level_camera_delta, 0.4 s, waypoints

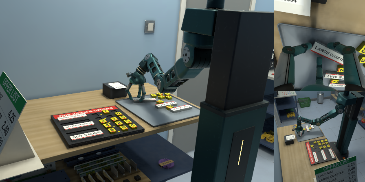R 28 565 1551, 0 100 0, 98 0 19, 52, tips 0 -34 153, 30 17 152, -29 17 153. Base. Camera 1377, 2 32 95, 100 -5 0

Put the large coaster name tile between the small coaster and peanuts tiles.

R500508501500500500499t500500500i500500500m500500500 B500500500
